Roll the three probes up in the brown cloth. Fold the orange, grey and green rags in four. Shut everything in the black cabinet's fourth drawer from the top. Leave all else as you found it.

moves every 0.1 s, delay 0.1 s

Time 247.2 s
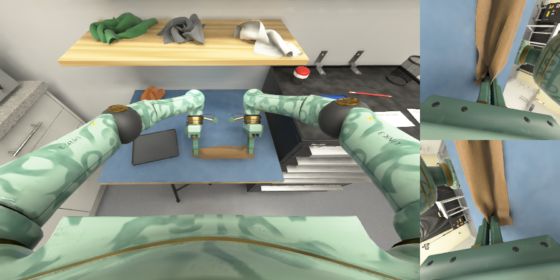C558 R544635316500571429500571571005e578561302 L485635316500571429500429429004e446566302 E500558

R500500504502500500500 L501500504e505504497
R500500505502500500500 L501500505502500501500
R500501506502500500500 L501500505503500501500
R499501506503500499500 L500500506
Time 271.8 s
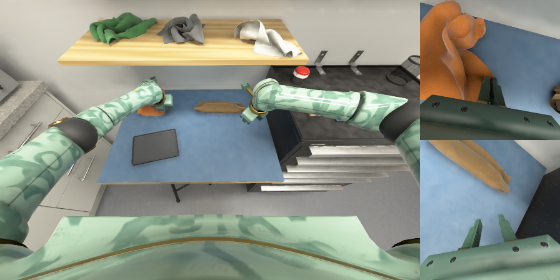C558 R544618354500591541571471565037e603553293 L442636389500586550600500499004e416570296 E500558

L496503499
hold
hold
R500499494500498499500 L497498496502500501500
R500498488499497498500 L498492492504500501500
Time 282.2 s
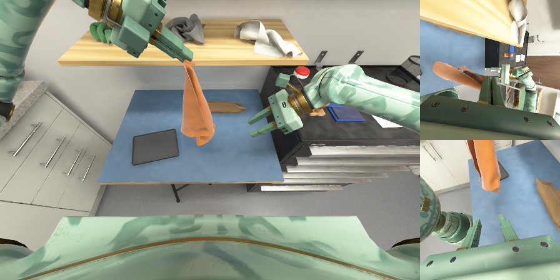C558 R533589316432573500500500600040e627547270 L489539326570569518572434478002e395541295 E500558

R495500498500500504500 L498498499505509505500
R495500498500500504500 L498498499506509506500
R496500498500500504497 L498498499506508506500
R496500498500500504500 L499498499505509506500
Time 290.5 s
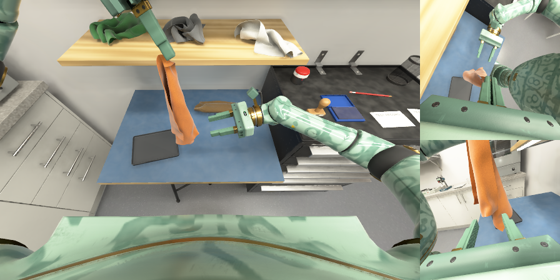C558 R501591320403522489489500599052e608574278 L480536321542590485521475406002e405526301 E500558

R504500499501496500496 L497501496492492497500
R503500500500497500500 L497501495492492497500
R503500500500497499500 L496501495492493497500
R503500499500496499500 L496501496492493497500
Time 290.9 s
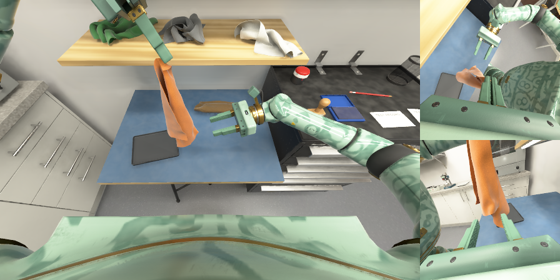C558 R503592320404523485484500599048e607574279 L479537320547586480530463412002e401528299 E500558

R503501499500496499497 L497501496492492497500
R503501499500496500500 L497501496492492497500
R503500499500496500500e496502501 L497500496492493496500
R503500499500496499500e496504501 L497500497492493496500e493510496
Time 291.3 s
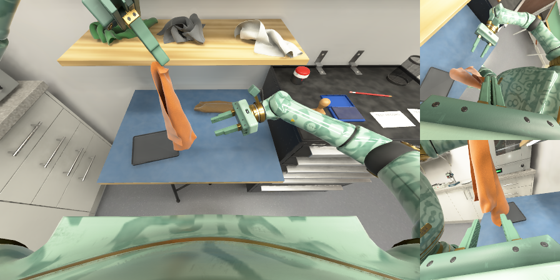C558 R504592320405523479478500598045e606573280 L478537318554581476538451421002e398530297 E500558

R503500499501496499496e496503501 L497501496492493497500
R503501499501496499500 L497501496491492497500
R504500500500497500500 L497500497492492497500
R504500499500497500500 L497501496492493497500
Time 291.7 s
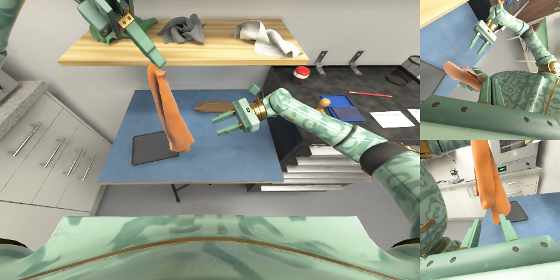C558 R505593320407525474473499596041e605574281 L476538317561575473543440432002e394533295 E500558

R504500500500496499500e496502502 L497501497492493497500
R503501500500496499500 L496501497492492496500
R503501499500496499496 L496501497492492496500
R503500499500496499500 L497500496492493497500
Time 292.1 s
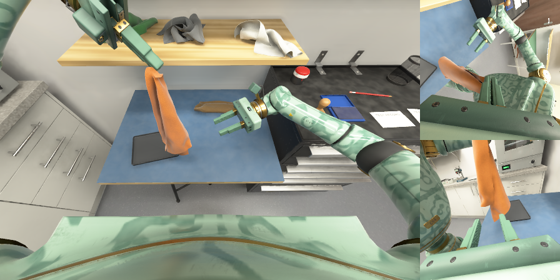C558 R507593320408525469468500595041e603574281 L475538316567568472547431445002e390536292 E500558

R503500499500496500500e496502502 L497500497492493497500
R503500499501497500500e495505500 L498500497494494497500
Re497504499 L498500498495496498500
R501500499500499500500
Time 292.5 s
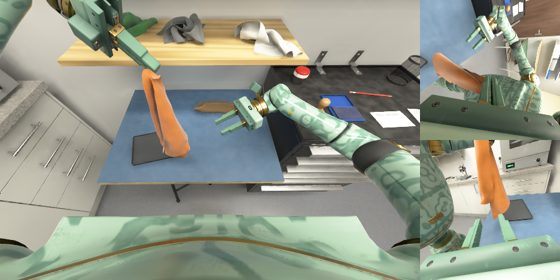C558 R508593320410526465463499593037e602575282 L474538315573563472549424457002e387539288 E500558

L500500499499499500500
R500499500
hold
hold
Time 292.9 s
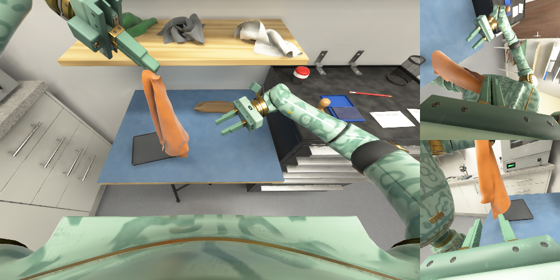C558 R508593320410526464462500593037e601575282 L474539315573562472549423459002e386539288 E500558

hold
hold
hold
hold
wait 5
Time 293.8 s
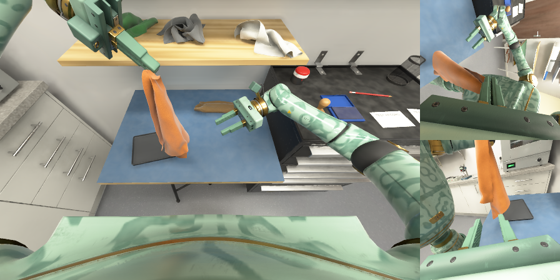C558 R508593320410526464462500593037e601575282 L474539315573562472549423459002e386539288 E500558

hold
hold
hold
hold
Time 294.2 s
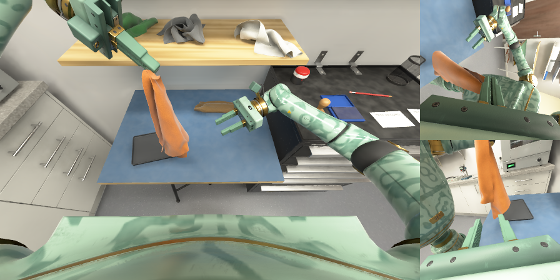C558 R508593320410526464462500593037e601575282 L474539315573562472549423459002e386539288 E500558

hold
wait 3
R498500497
R495500495500501500503
R492500493500502500500
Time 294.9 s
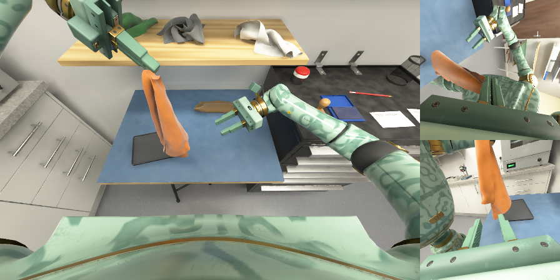C558 R508593319410526464463500593037e601575282 L474539315573562472549423459002e386539288 E500558

R491499491500502501503
R490499490500502501500
R490500491499502501503
R489501492499503501500
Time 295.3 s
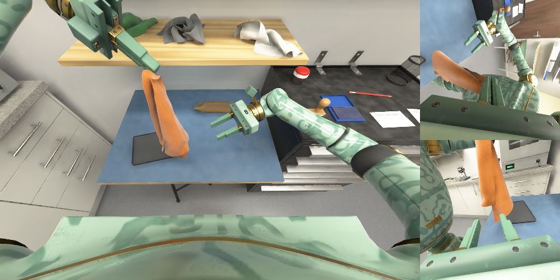C558 R504593316409525467465500594046e602577281 L474539315573562472549423459002e386539288 E500558

R489501492500503501503
R489501492500502501500
R489500492500502501503
R488501493499502501500
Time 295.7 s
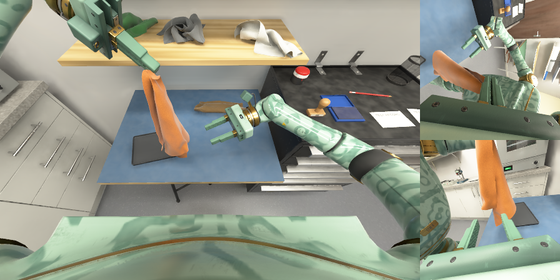C558 R499594313408523470469500595052e601580279 L474539315573562472549423459002e386539288 E500558

R489501493499502501500
R489501494500503501500
R488501494500503501504
R488501495
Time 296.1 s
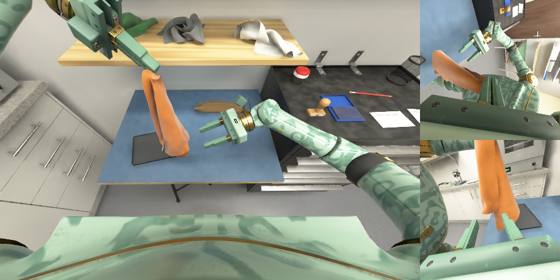C558 R494594310406522473472500596056e600582277 L474539315573562472549423459002e386539288 E500558

R488500495500501501500
R488501495
R488502495500501500500
R488502496
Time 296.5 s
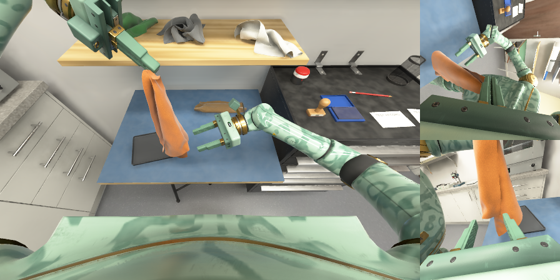C558 R489595308406521474474500596056e597584277 L474539315573562472549423459002e386539288 E500558

R487502496
R487503496
R488503496
R490502497
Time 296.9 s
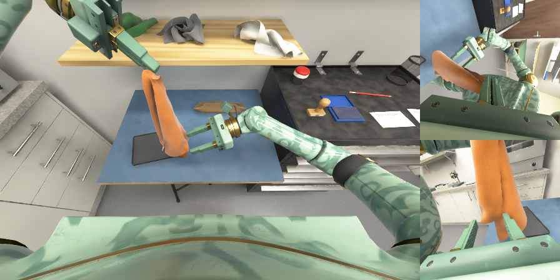C558 R483596306406521474474500597056e594586278 L474539315573562472549423459002e386539288 E500558

R493501498
R496501499
hold
hold
